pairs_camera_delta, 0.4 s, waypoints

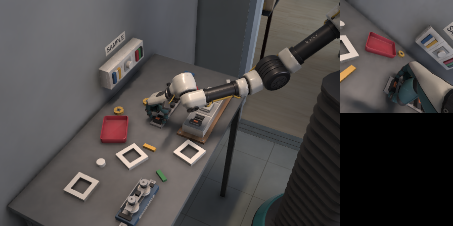R -49 20 1460, 0 73 68, -89 -31 34, 25, tips 15 18 124, 14 73 125, 7 44 68, -10 40 61, -21 40 55. Base. Camera 1042, 0 -73 -68

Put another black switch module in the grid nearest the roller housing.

position x=+30 y=-22 z=-35 rotation rx=+0.5 ry=+0.0 rz=+0.1 grip=-14 thumb thumb_x=+1 thumb_y=+16 thumb_z=-3 index index_x=+2 index_y=-14 index_z=-3 middle middle_x=+0 middle_y=+0 middle_z=-4 ring ring_x=+0 ring_y=+1 ring_z=-5 little little_x=+0 little_y=+1 little_z=-3 | base forward=+0 left=+0 turn_left=+0.0
